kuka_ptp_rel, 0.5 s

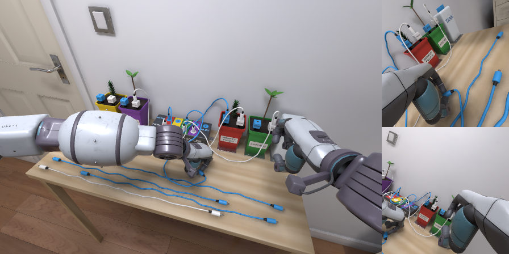R joints 122 66 -72 135 44 -66 71, 700 -170 233, 42 18 -89, 89 10 44, 13, tips 24 35 133, 26 82 135, 9 54 93. L joints 128 43 -101 112 60 -53 49, 745 35 2, 0 0 -100, -85 53 0, 0, tips 24 -42 134, 27 -71 136, 9 -54 93. Torso joints 285. Base. Camera 334 -27 578, 74 18 -65, 25 -97 2

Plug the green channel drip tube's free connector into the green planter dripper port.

R: PTP_REL {A1 -0.41, A2 -1.84, A3 0.42, A4 -1.94, A5 6.04, A6 2.28, A7 6.12}
R: GRIP(12.6)
L: PTP_REL {A1 2.46, A2 -0.35, A3 1.98, A4 -1.54, A5 9.39, A6 -2.21, A7 -4.14}
L: SET_thumb({thumb_x 2.2, thumb_y -14.6, thumb_z -8.5})
L: SET_index({index_x 3.8, index_y 14.9, index_z -9.8})
L: SET_middle({middle_x 0.0, middle_y 0.0, middle_z -7.9})
